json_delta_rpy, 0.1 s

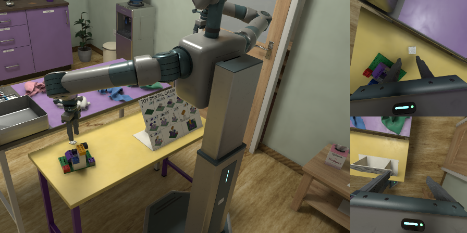R 445 -420 466, 0 0 -100, 0 -100 0, 128. L 557 422 70, -1 -1 -100, 58 -82 0, 52. Base. Camera -763 1055 1134, 57 -62 -54, -69 -72 9

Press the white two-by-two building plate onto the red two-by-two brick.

{"right": {"position": {"x": 0.1, "y": -0.3, "z": -0.1}}, "left": {"position": {"x": 4.9, "y": -0.3, "z": -4.8}, "rotation": {"roll": 0.2, "pitch": -0.2, "yaw": -1.1}}}
